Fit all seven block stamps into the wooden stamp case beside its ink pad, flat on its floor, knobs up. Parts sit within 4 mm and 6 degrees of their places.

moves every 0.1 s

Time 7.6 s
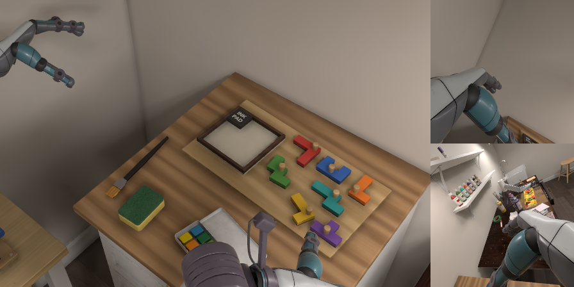C547 R549698365549552570574517435119t521486652i530630654m506630655e463771319 L416696498591541509497528404119t521513652i530370654m506370654e311765411

hold
R500502500 L500496500
Re490497496 L500490500501500500500e503493500
R500502500e483493492 L500483500e504486497
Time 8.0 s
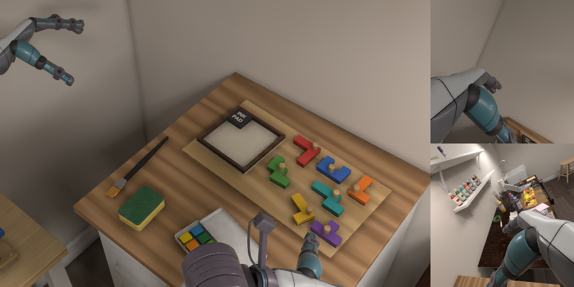C547 R549699365549552570574517435119t521486652i530630654m506630655e462771319 L417693498591541510497529404119t521513652i530370654m506370654e311765411

Re477488490 L499479499501500499500e503480495
R500502499e475488490 L499482499e501480493
Re478488492 L500486499e501482492
R500499500e483489494 L500491500e502485493
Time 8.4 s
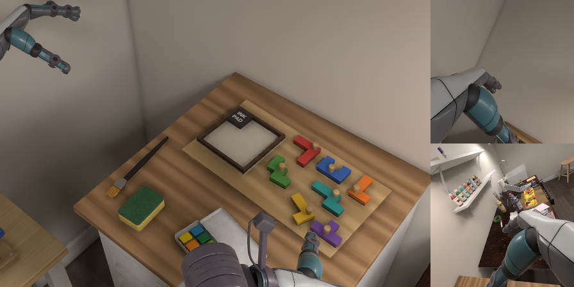C547 R549698365549552570574517435119t521486652i530630654m506630655e453766315 L416685498591540510497529404119t521513652i530370654m506370654e312757409

Re489493496 L501501501499500501500e501492493
L501505501499500501500
hold
L500501500
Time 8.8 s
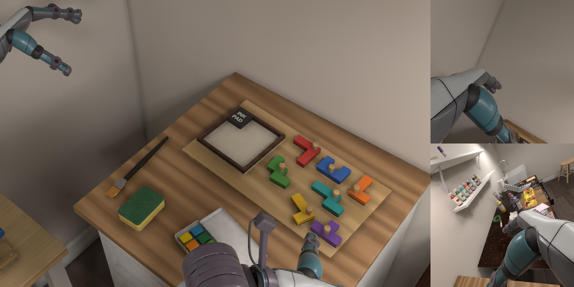C547 R549699365549552570574517435119t521486652i530630654m506630655e450765314 L417687498591541509497528404119t521513652i530370654m506370654e312755407

L500497500500500500500
hold
hold
Li499500500m500504500
Li497500500m500529496
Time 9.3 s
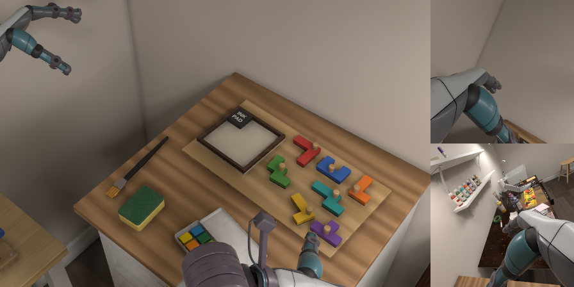C547 R549698365549552570574517435119t521486652i530630654m506630655e450765314 L417687498591541509497528404119t521514652i529370654m506372654e312755407

Li494500499m501562475
Li493500499m502565452
Lm502543447
Lm502517466
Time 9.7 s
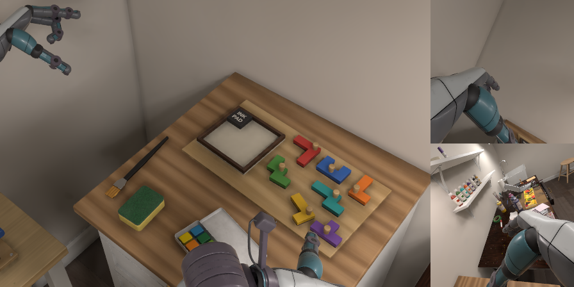C547 R549698365549552570574517435119t521486652i530630654m506630655e450765314 L416687498591541509497528404087t521514652i522371653m508442604e312755407

Lm501505488
Lm501502493
Lm500501495
L503502500500500501500t500497501i499510502
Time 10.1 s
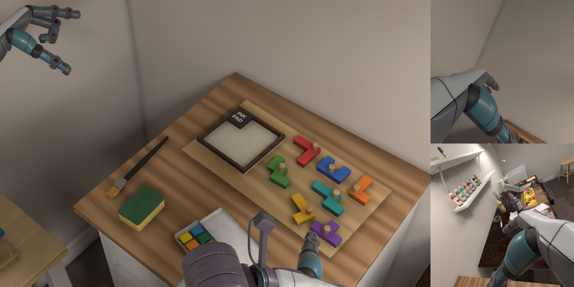C547 R549698365549552570574517435119t521486652i530630654m506630655e450765314 L417687498591541509497528404085t521514652i522371653m509446594e312755407

L510507501498501505500t500494501i499513502
L521515502497502509500t500491501i500515501
L532522502495503514500t500490500i500512500
L539528503494503518500t500490500i500511500
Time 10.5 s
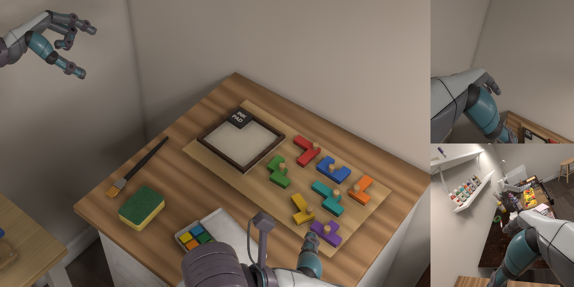C547 R549698365549552570574517435119t521486652i530630654m506630655e450765314 L426694499584554504490522403065t522503653i521389654m508446593e316752412

L542529503494503519500t500489500i500511500
L543530503494504519500t500489500i500511500
L543530503494504519500t500488500i500511500
L542529503494504519500t500489500i500511500
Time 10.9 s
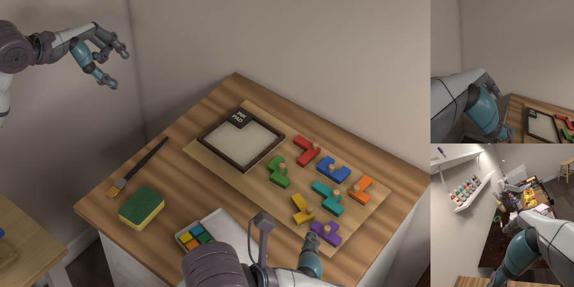C547 R549698365549552570574517435119t521486652i530630654m506630655e450765315 L442707500567574494481510402045t522490653i521402654m508446593e326745423

L543530503494504520500t500488500i501511500
L539528502495503518500t500489500i501511500
L529520502497502513500t500490500i501511500
L517512501498501508500t500490500i500504500
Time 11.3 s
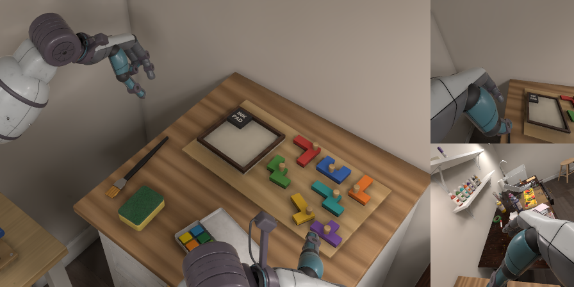C547 R550699365549552570574517435119t521486652i530630654m506630655e450765315 L456718500549586486476498403026t522477653i523415655m508446593e340736431

L506504500t500490500i501504500
L501500500t500490500i500502500
Lt500498499i501507499m500500499
Lt500501500i499500500m500499500
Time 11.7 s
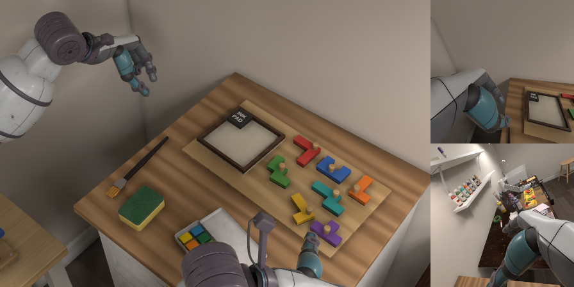C547 R549698365549552570574517435119t521486652i530630654m506630655e450765314 L456719500548587486476498403015t522468653i523420654m508446593e342735431

Lt500499500i500500501
L502501499500500501500t500497500i500502500m500499500
L506503497500501502500t501487498i502513497m500500497
L513506494499502505500t500499500i500499500m500501500e506491507
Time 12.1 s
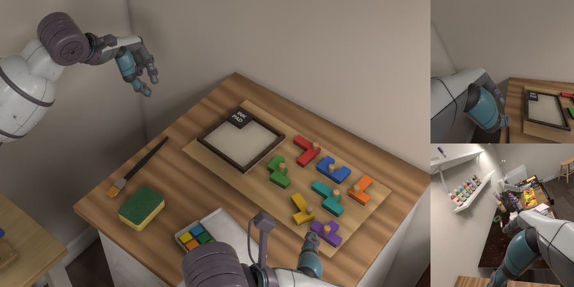C547 R549698365549552570574517435119t521486652i530630654m506630655e450765314 L458719499546587485475497403007t522463652i524426653m508445591e342735432

L520511492499502508500t499501501i499496501e509486511
L525515490499502511500t499504501e514480514
L527520488499503514500e518478515
L527521489500502516500i500499500e520473517
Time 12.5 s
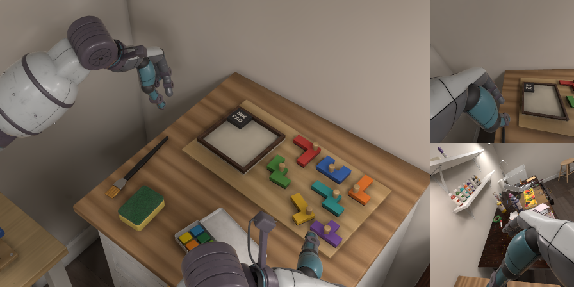C547 R549698365549552570574517435119t521486652i530630654m506630655e450765314 L467726495531594483473491404013t521466653i523419655m508446593e348728437

L524523491501501518500e522469518
L518522494503500520500e523465518
L511521499504499521500e523463518
L504519506506497522500e522462517
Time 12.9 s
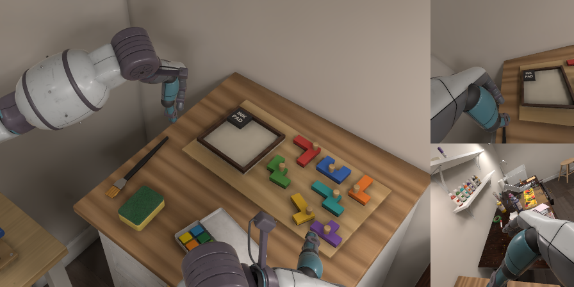C547 R549698365549552570574517435119t521486652i530630654m506630655e450764314 L473736493504599486476488404013t521465653i523418655m508446593e357714444

L498515512507495521500e521463515
L493509517508494520500e519464513
L489504519508494517500e516466511
L487500520508494515500e513470509
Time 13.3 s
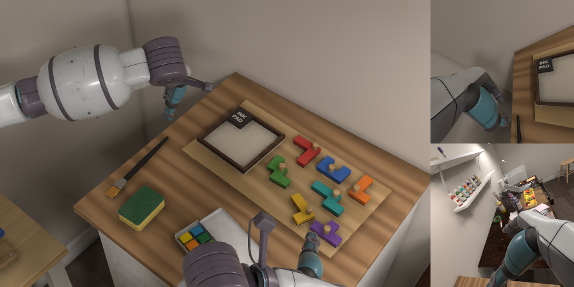C547 R550698365549552570574517435119t521486652i530630654m506630655e450765315 L469740501478598496487493401013t521465653i523418655m508446593e364700449

L487497519508495512500e510475506
L489496516506496510500e508481504
L492496511504497506500e505487503
L496498505502498503500
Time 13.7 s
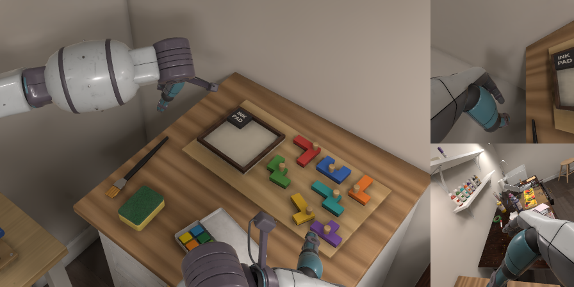C547 R549698365549552570574517435119t521486652i530630654m506630655e450764314 L464739507467594502493499400013t521465653i523418655m508446593e368692451

hold
hold
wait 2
L500500500 B502497498
B505492495
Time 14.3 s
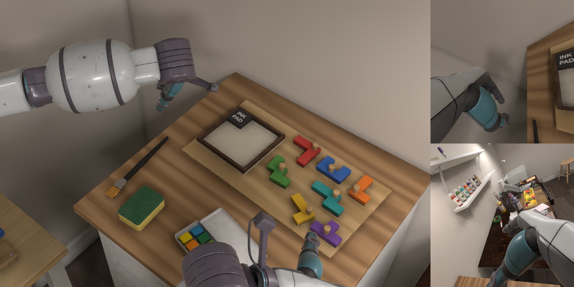C547 R550698365549552570574517435119t521486652i530630654m506630655e450765314 L464738507467594502493500400013t521465653i523418655m508446593e369691451

B510486492
B514480489
B517474485
B520470482
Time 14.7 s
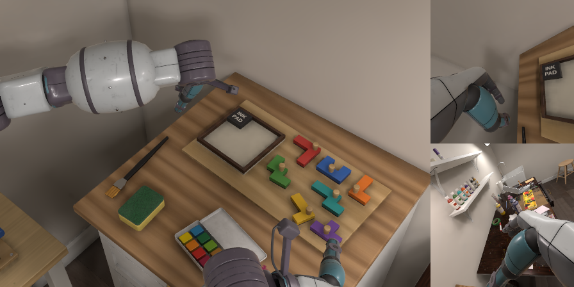C547 R559698361552552568572517433119t521486652i530630654m506630655e459765313 L478738505467594503490500400013t521465653i523418655m508446593e381691452

B522466480
B524464479
B526461477
B527460477
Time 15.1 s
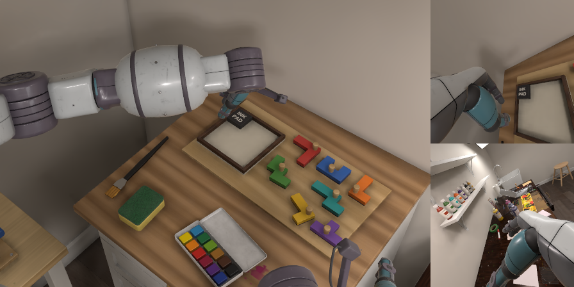C547 R579698351555552565568517429119t521486652i530630654m506630655e476764309 L506738499467594505484500401013t521465653i523418655m508446593e406691452

B526460477
B525462477
B524463478
B523466480
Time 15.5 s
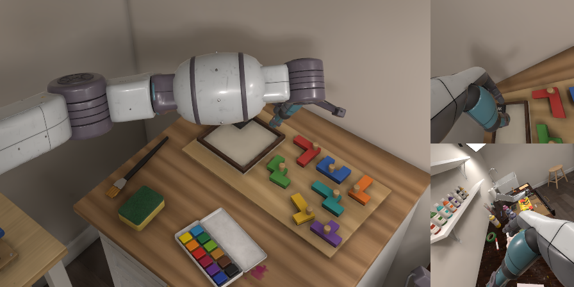C547 R600699338559552562563517424119t521486652i530630654m506630655e493765303 L537738491467594507478500402013t521465653i523418655m508446593e433691451

B520470483
B517475485
B514480488
B510485491
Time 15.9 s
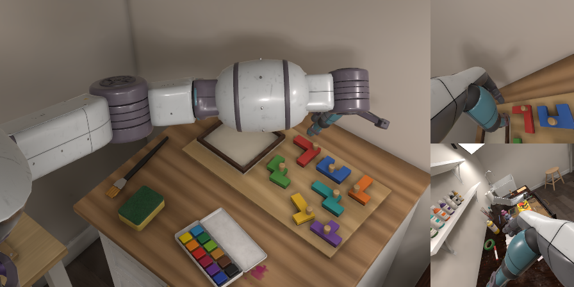C547 R613699330562552559560517422119t521486652i530630654m506630655e505765299 L557739485467594508474500403013t521465653i523418655m508446593e452691449

B506491495
hold
hold
hold
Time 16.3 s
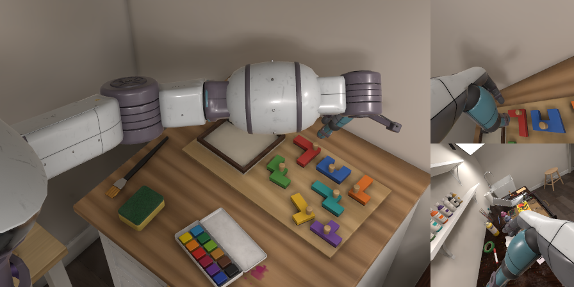C547 R616699328562552558559517421119t521486652i530630654m506630655e508765298 L561738483467594509473500404013t521465653i523418655m508446593e456691449

hold
hold
hold
L500505501
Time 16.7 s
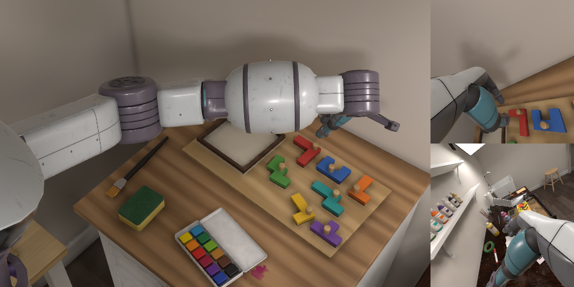C547 R616698328562552558559517421119t521486652i530630654m506630655e508765298 L561738484468594509473500404013t521465653i523418655m508446593e455691449

L498510502
L497518503500499499500
L498522504
L498522504
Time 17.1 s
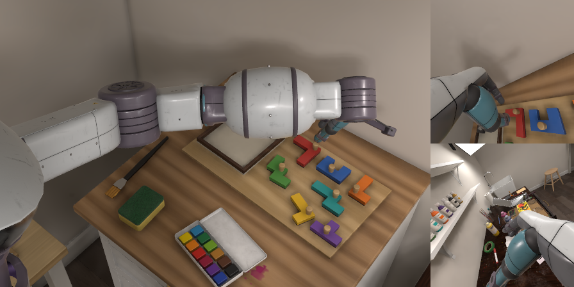C547 R615698328563552558559517421119t521486652i530630654m506630655e508765298 L560744485468594508474500403013t521465653i523418655m508446593e455694448

L498518503
L499510502500500499500
L499506501
hold
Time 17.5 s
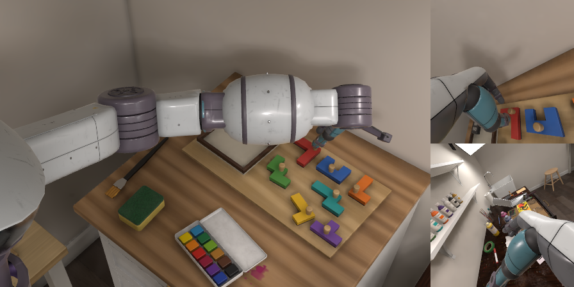C547 R616698328563552558559517421119t521486652i530630654m506630655e508764298 L560749486469595508474500403013t521465653i523418655m508446593e454697447

hold
hold
L500504500
L499508500
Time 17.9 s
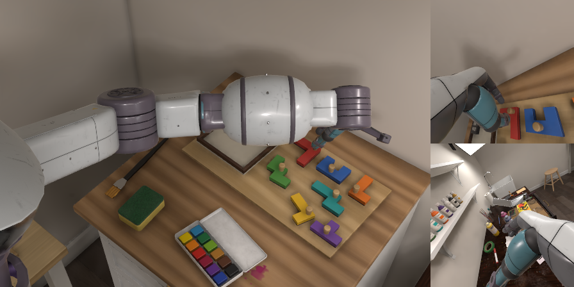C547 R616698328563552558559517421119t521486652i530630654m506630655e508764298 L559751486469595508474500403013t521465653i523418655m508446593e454697447

L498512500
L499513500t500499500i500502500
L500511500i500501500
L501508500t500497499i500504499m500500499
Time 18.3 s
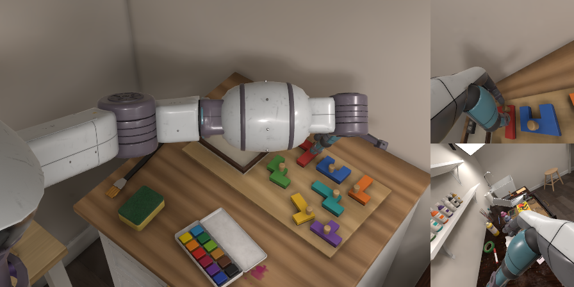C547 R616698328563552558559517421119t521486652i530630654m506630655e508765298 L559755486469595508474500403012t521465653i523419655m508446593e453700446

L500504500t500499500i500502500m500499500
Li500501500
L500501500t500498500i500502500m500500499
Lt500501500i500501500m500500501
Lt500497500i501504500
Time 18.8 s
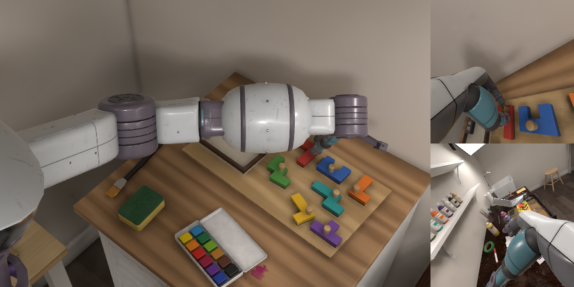C547 R615698328563552558559517421119t521486652i530630654m506630655e508764298 L559756486469595508474500403009t521463653i523422655m509446592e454700446

L500500500t500497500i501504500m500500501
Li501505500
Lt500497500i500505500
Lt500497500i500504500
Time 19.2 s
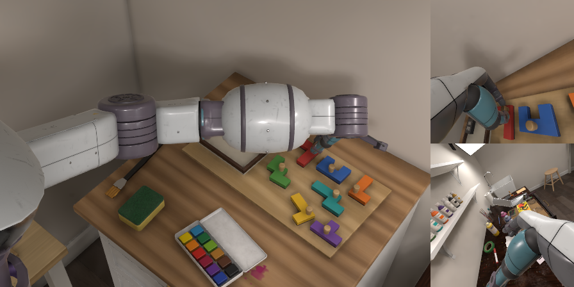C547 R616698328563552558559517421119t521486652i530630654m506630655e508765298 L559756486469595508474500403004t522460653i524427655m509446593e454700446

Lt500500501i499500500
Lt500498500i500503499m500500499
Lt500495498i501506497m500500496
Lt501492497i502509497
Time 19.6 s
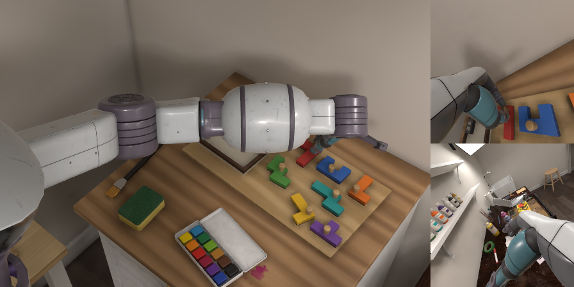C547 R616698328563552558559517421119t521486652i530630654m506630655e508765298 L559756486469595508474500403002t521460653i524429654m509445591e454700446

Lt501492497m500500496
L500498500t501491498m500500496
L500496500i501508498m500500496
L500491500t501492498m500500496e500493504
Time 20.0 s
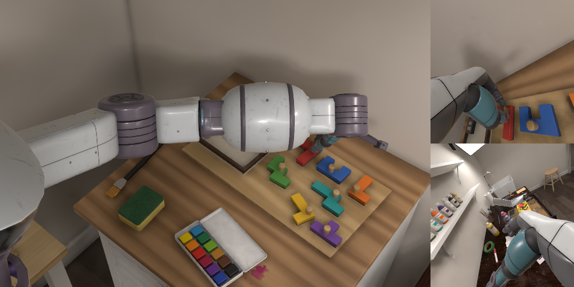C547 R616698328563552558559517421119t521486652i530630654m506630655e508765298 L559755486469595508474500403001t521459653i525429655m509445586e453700446

L500484500m500500496
L500479500
L499478500m500500496
L499482500
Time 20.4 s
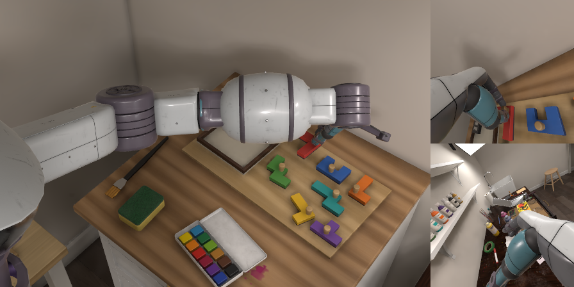C547 R616698328563552558559517421119t521486652i530630654m506630655e508764298 L559747486469595508474500403001t521459653i525429655m509445582e453696448

L500487501m500500497
L501493500m500499498
hold
hold
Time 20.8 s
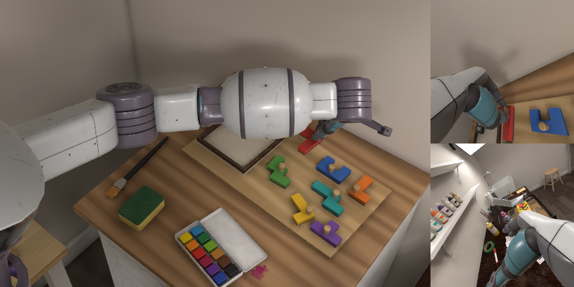C547 R616698328563552558559517421119t521486652i530630654m506630655e508765298 L559745486469595508474500403002t521459653i525429655m509444579e453695449

hold
hold
hold
L499500500
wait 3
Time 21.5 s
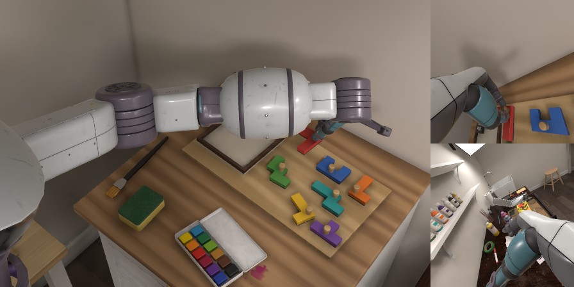C547 R616698328563552558559517421119t521486652i530630654m506630655e508765298 L559745486469595508474500403002t521459653i525429655m509444579e453695449

L498499500500502500500
L495498500500506500500
L491498501501510500500
L488498501501514500500
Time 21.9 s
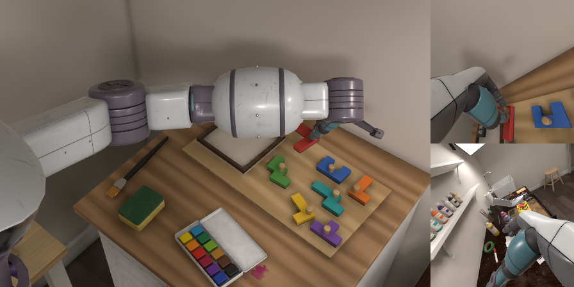C547 R616698328562552558559517421119t521486652i530630654m506630655e508765298 L557744486470595512465501406002t521459653i525429655m509444579e449696451

L486499501500517500500e467501518
L485499501500519500500e463500520
L484499502500520500500e461500519
L483500501499521500500e460501517
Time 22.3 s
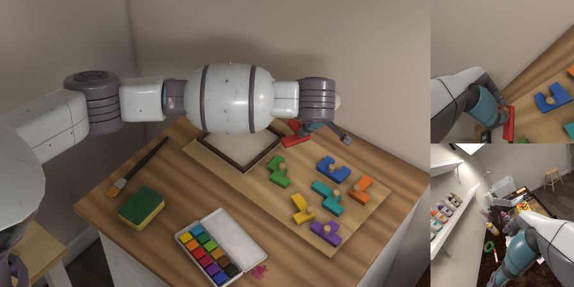C547 R616699328562552558559517421119t521486652i530630654m506630655e508765298 L551744487474594521441502419002t521459653i525429655m509444579e435696459

L483499502499521499500e460500515
L483499501499521499500e460499514
L483500501500521499500e461498513
L483500502500521500500
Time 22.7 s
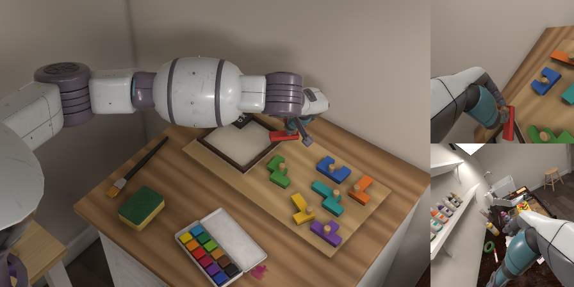C547 R615698328562552558559517421119t521486652i530630654m506630655e508765298 L544743487482594528420503440002t521459653i525429655m509444579e420696464

L483499502499521500500
L483500502499521500500
L483500502499521499500
L483500502499520499500
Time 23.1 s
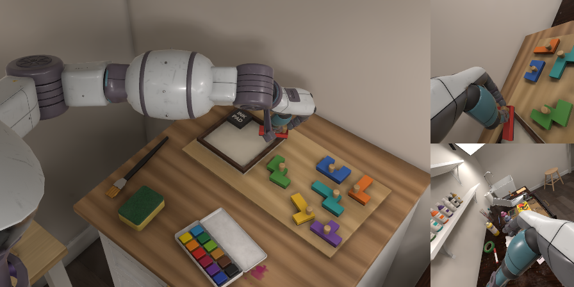C547 R616698328562552558559517421119t521486652i530630654m506630655e508764298 L538743488491594533406503465002t521459653i525429655m509444579e405694468

L483500503499520499500
L483501503499521499500
L483501503499521499500e469488506
L483501503499521500500
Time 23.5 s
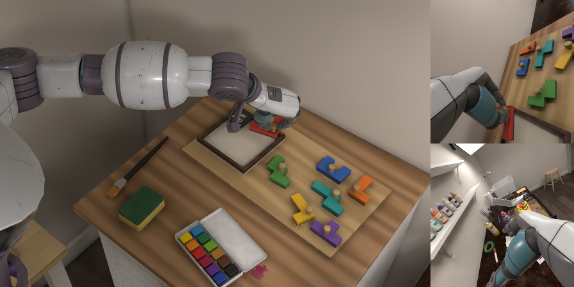C547 R616698328562552558559517421119t521486652i530630654m506630655e508765298 L532743489501594534400504493002t521459653i525429655m509444579e392691470

L483500503499521500500
L483501503499521499500t503492498m500500499
L483501503499521499500
L483501504499521500500
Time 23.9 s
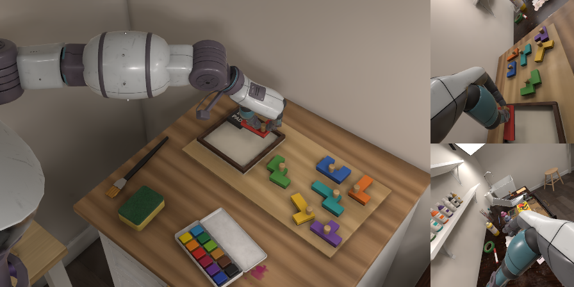C547 R616698328562552558559517421119t521486652i530630654m506630655e508765298 L525743490512594533403504522002t523459653i525429655m509444578e383686472

L484501504499521500500
L484502504499521500500
L484503503499521500500
L483503503499521500500
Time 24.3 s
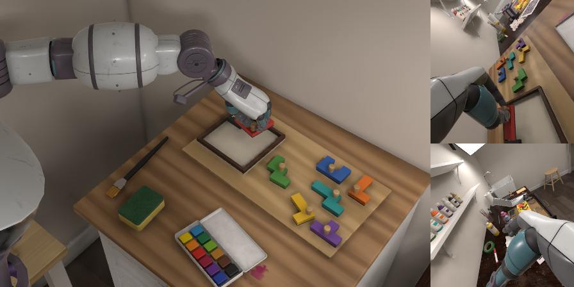C547 R616698328562552558559517421119t521486652i530630654m506630655e508765298 L519744491521594529413504549002t523459653i525429655m509444578e377685472

L483502503499521500500
L483502504499521500500t500492498
L484502504499521500500
L485503504499521500500e503503499
